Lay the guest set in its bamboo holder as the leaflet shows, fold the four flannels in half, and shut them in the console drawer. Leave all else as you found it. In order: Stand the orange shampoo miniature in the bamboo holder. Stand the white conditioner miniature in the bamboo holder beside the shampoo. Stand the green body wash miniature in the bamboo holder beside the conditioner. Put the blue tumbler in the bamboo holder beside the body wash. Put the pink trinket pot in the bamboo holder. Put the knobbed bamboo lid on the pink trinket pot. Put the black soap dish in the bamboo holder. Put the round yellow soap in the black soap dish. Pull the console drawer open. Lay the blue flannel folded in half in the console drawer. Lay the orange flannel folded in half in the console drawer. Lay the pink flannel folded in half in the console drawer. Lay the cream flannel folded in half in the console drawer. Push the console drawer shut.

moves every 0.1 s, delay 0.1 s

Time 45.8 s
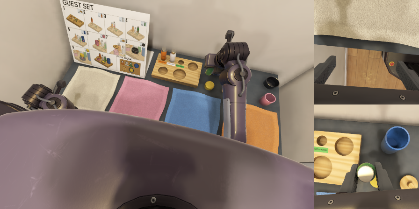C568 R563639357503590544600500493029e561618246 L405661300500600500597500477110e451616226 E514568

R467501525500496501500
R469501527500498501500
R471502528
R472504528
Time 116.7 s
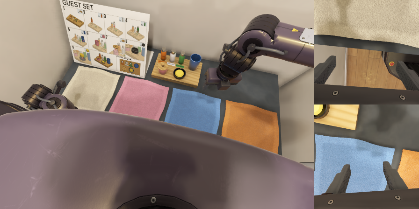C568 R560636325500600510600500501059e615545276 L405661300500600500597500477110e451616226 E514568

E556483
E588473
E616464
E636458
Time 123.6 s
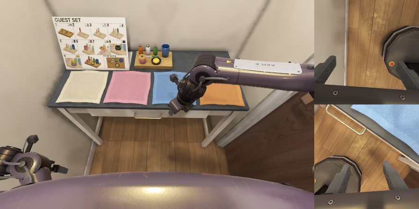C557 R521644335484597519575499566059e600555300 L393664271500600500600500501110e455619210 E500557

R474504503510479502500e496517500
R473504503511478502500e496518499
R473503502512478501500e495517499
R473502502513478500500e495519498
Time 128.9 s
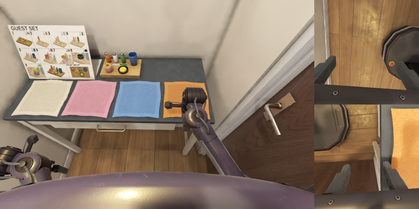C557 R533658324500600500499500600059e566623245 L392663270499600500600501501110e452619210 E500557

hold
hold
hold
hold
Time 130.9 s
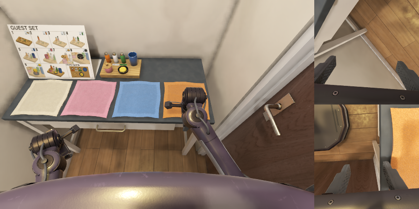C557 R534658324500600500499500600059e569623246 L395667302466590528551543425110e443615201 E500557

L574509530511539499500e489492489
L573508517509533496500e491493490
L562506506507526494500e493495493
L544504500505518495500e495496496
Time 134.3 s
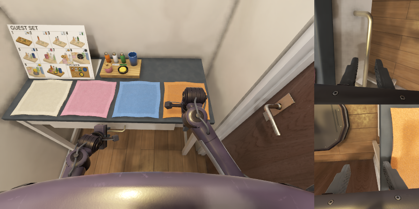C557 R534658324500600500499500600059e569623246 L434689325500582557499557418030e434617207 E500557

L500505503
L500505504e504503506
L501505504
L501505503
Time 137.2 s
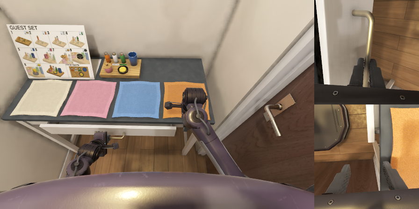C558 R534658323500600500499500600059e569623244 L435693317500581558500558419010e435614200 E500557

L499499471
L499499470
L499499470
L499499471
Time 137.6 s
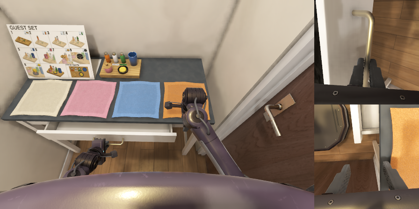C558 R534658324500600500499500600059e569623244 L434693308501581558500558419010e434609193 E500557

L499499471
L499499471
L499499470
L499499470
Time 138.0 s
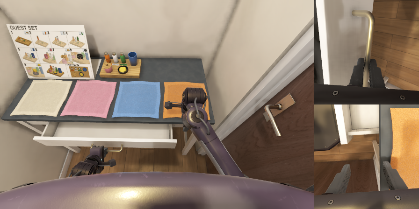C558 R534658324500600500499500600059e569623244 L434693299501581558500558419010e434604187 E500557

L499499470
L499499470
L499499470
L499499470
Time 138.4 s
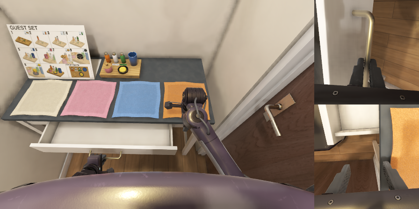C558 R534658324500600500499500600059e569623245 L434693290501581558500558419010e434599181 E500557

L499499470
L499499470
L499499471
L499499472
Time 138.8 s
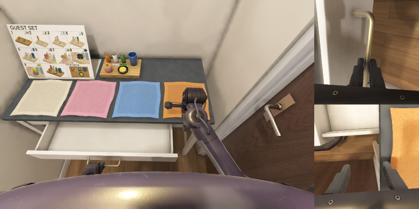C558 R534658324500600500499500600059e569623245 L434693281501581558500558419010e434593176 E500557

L499500474
L499500476
L499500478
L499500480
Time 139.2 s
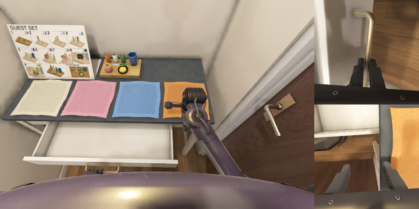C557 R534658324500600500499500600059e569623245 L434693274501581558500558419010e435589173 E500557

L499500483
L499500486
hold
hold
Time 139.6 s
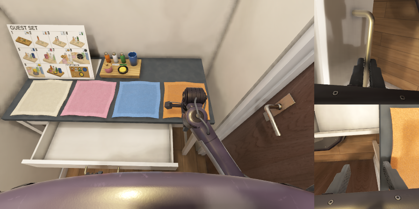C557 R534658324500600500499500600059e569623245 L434693272501581558500558419010e435587172 E500557

L499500491498500501520
L499500492
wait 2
L499498498
hold
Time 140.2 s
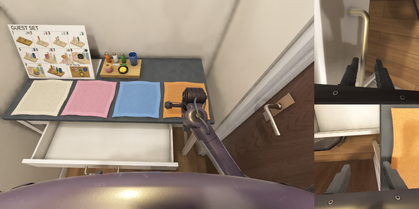C557 R534658325500600500499500600059e569623246 L434693271500582557499557418030e435586173 E500557

hold
hold
hold
hold
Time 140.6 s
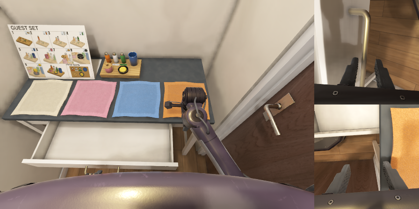C557 R534658325500600500499500600059e569623246 L434693271500582557499557418030e434586173 E500557

R499499502 L501493495
R498499505 L501487492e506488492
R498499506 L500484494499500500500e539493491
R498500505 L500483496498501500500e557498495
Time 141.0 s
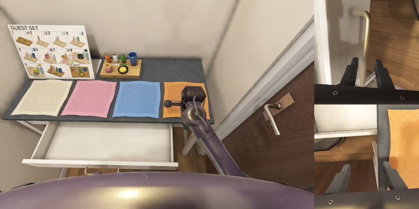C557 R534658327500600500499500600059e568623247 L434689269500582557499557418030e436584171 E500557

R499500505 L501482496498500500500e549498499
R498499506 L500480498497500500500e537498502
R495499509 L499473503493500500500e525499503
R494500512 L500467510491500500500e509502503
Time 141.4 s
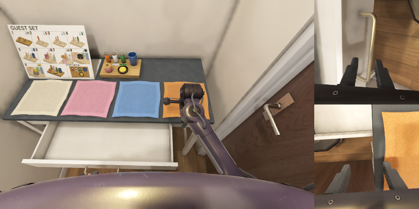C557 R532657330500600500499500600059e566623250 L433680268500585552499552415030e457583171 E500557

R494500514 L503469518491501500500e496512506
R494499514 L505474524490501500500e489525513
R494499513 L506480529490500500500e488537523
R495500511500501500500 L506486528492500500500e489539527
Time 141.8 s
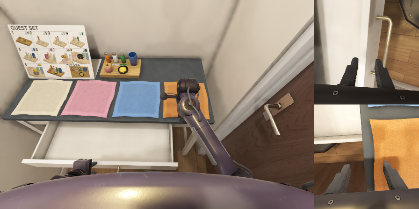C557 R529658336500600500499500600059e563622256 L435668277501592539498539408030e457588173 E500557

L504493515496500500500e483522516
L501498503e475505502
R500498498 L501499498500500500500e471498498
Le470497499
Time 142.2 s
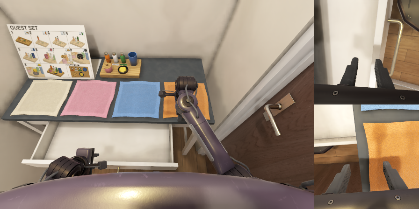C557 R528658338500600499500501600059e561621258 L436665283500594534498534406030e449598179 E500557

R500499500501500500497 L501500500500500500503e471498501
R499500504 L503498510497500500500e493519518
R497500508 L505495521494500500500e538546546
R497500509 L506494523494500500500e553547556
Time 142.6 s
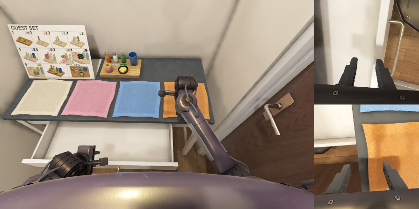C557 R528658340500600500500500600058e561621259 L437664287500595531498531405033e440600182 E500557

R500500505 L506496512e523525537
Le490508513
Le476503505
L500500498500500500500e471501505
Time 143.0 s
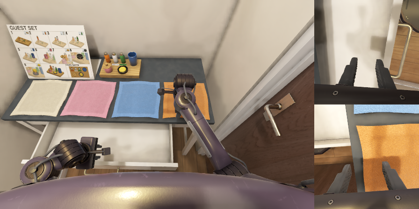C557 R527658341500600500500500600056e559620260 L437663291500596527498527404033e449612196 E500557

Le458500506
L500501500e460497505
Le463494504
Le461491505
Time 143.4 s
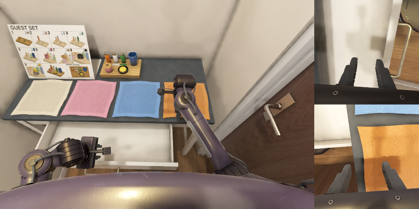C557 R527658341500600500500500600056e559620260 L438663291500596526498526404033e434612197 E500557

Le460489507
Le460487509
Le461485512
Le462484514
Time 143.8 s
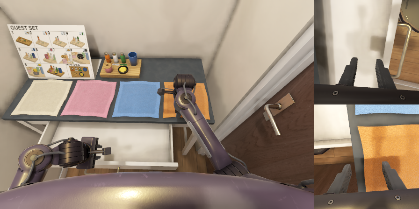C557 R527658341500600500500500600056e559620260 L438663291500596526498526404033e416606199 E500557

Le463482516
Le464480518
Le467478520
Le469478521
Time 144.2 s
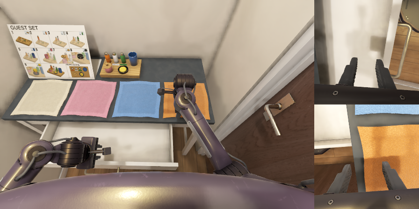C557 R527658341500600500500500600056e560620260 L438663291500596526498526404033e399598206 E500557

R501500499 Le471477523
Le474476524
Le477476525
Le480477526
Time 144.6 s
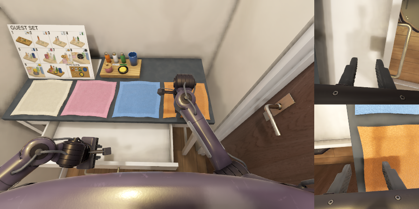C557 R527658341500600500500500600056e560620260 L438663291500596526498526404033e386588215 E500557

Le483477525
Le486479524
Le489481522
Le492483520
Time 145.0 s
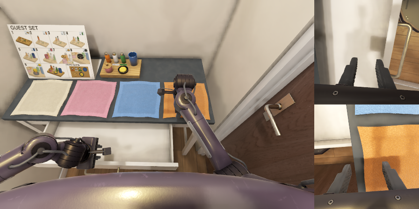C557 R527658341500600500500500600056e560620260 L438663291500596527498527404033e378577226 E500557

Le494485518
Le495488515
Le497490513
R500499500 L501499501499500500504e499497512
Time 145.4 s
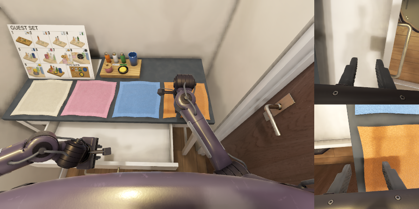C557 R527658341500600500500500600056e560620260 L438663291500596527498527404033e375570234 E500557

R498499505 L504498513496500500500e507522515
R496500510 L508497527492500500507e517546523
R495500513 L509496535490500500500e525549534
R496500514 L510495536490501500511e526534544
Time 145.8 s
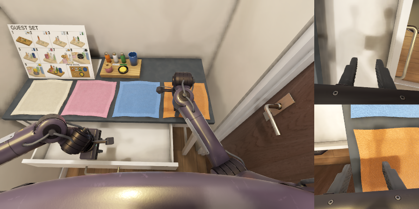C557 R526658344500600500500500600056e558620262 L440662299501598519499519402035e378578241 E500557

R496500512500501500500 L510495532491501501500e519511551
R496499510 L508495528493500501500e512491551
R496499509500500500497 L507495528494500501503e510483547
R495499510 L508495531494500500500e514483544
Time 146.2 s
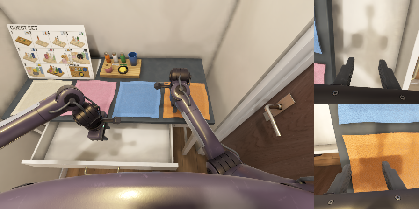C557 R523658349500600500501500600056e555617266 L443661313500600506498506400047e386584261 E500557

R495500512 L509495536496500500503e518485541
R495501513 L509495538e519487536
R494501513501501501500 L510495538500500500500e520487532
R494500512 L510496538e522486531
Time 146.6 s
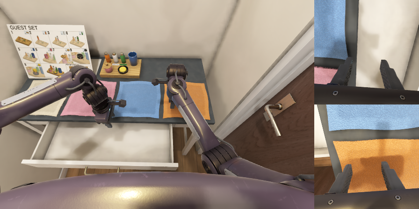C558 R520659355500600500501500600053e551615271 L446659329500600500498500400050e392577279 E500557

R494500512 L510497538e523485530
R494501512 L510498537e526485529
R494500512 L511499537e529485528
R494501512500501500497 L511501538e533486527
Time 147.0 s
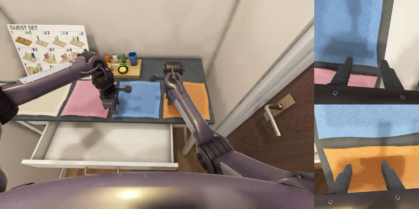C558 R517659361500600500501500600053e547612276 L450659346500600500498500400050e402571292 E500557

R494502512 L511501537e536491524
R494500511501500500500 L510501534
R496500509 L509501529
R497500507 L507501522
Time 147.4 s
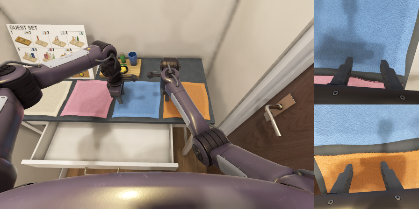C558 R514660366500600500502500600050e543607280 L454660362501600500498500400050e416566302 E500557

R497500504 L505500515
R499500501 L503499507
hold
hold
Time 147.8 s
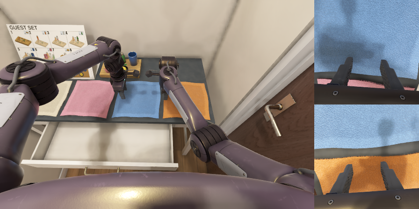C558 R513661368500600500502500600050e541605283 L456660369500600500498500400050e426566305 E500557

hold
hold
hold
R502499499 L501500497
hold
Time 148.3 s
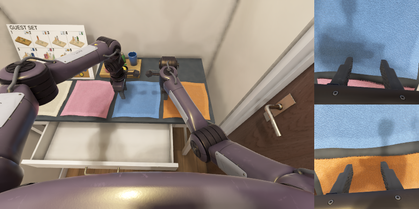C558 R513661368500600500502500600050e541605283 L456660369500600501498501400050e426566305 E500557

hold
hold
L502499498 B500501500
L504499498 B500503500
L506499498 B500505500
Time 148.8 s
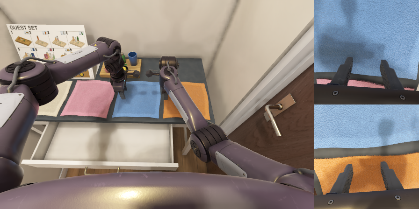C558 R513661368500600500502500600050e541605283 L456660368500600501498501400050e425566305 E500557

L507499498 B500507500
L509499498 B500509500
L511499498 B500511500
L512499498 B500512500
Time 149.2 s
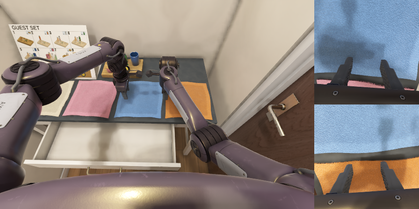C558 R513661368500600500502500600050e542605283 L460660368500600501498501400050e428566306 E500557

L513499499 B500513500
L515499499 B500514500
L516499498 B500515500
L515499497 B500516500
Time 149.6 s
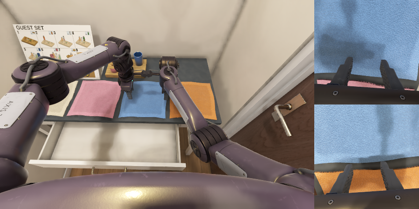C558 R513661368500600500502500600050e542605283 L466660369500600500498500400050e433567307 E500557

L515498498 B500515500
L514498498 B500514500
L514499498 B500514500
L514499498 B500513500
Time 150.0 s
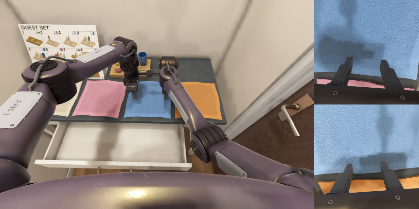C558 R513660368500600500502500600050e542605283 L473660369500600500498500400050e438567307 E500557

L511499498 B500511500
L510499498 B500509501
L508499498 B500508500
L506499498 B500506500
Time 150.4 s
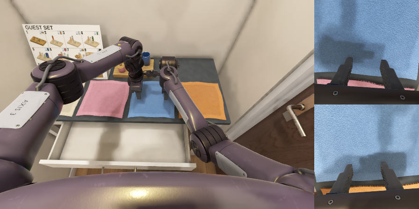C558 R513660368500600500502500600050e542605283 L477660369500600500498500400050e442567308 E500557

L503499497
L501499497
hold
L501498498
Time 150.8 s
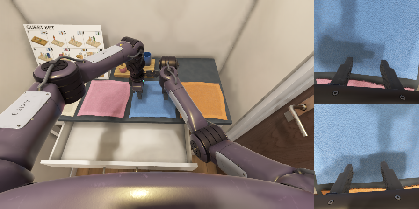C558 R513660368500600500502500600050e541605283 L478660369500600500498500400050e443567308 E500557

hold
hold
hold
hold
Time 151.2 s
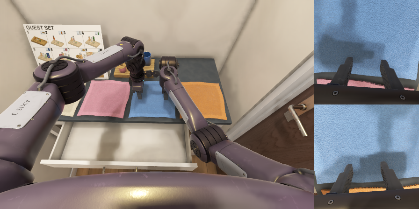C558 R513661368500600500502500600050e541605283 L478660369500600500498500400050e443567308 E500557

Re502499501
hold
Re503500502
hold
